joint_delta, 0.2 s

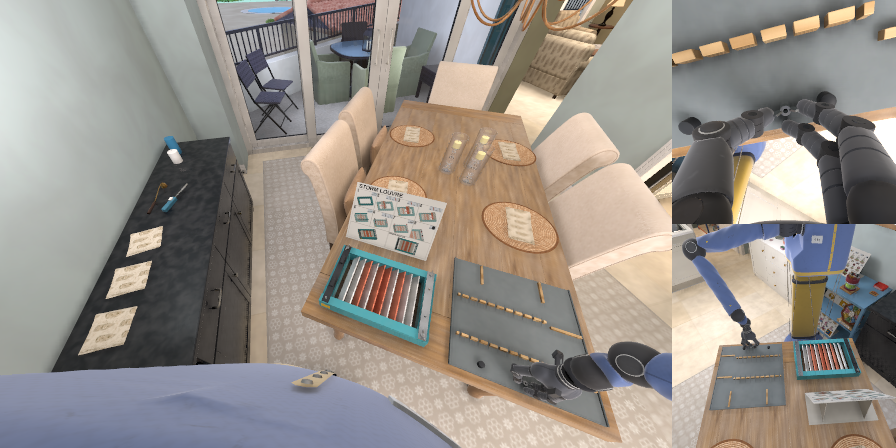R joints 72 75 -124 110 -42 -20 -136, 442 -551 31, 1 0 -100, -28 -96 0, 19, tips 0 -24 176, 15 26 178, -15 8 177. Torso joints 929. Base. Camera 127 17 976, 61 24 -76, 35 -94 -1

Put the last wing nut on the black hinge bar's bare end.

R515515512525470497518482t500509497i500488496m500495497 B500500500
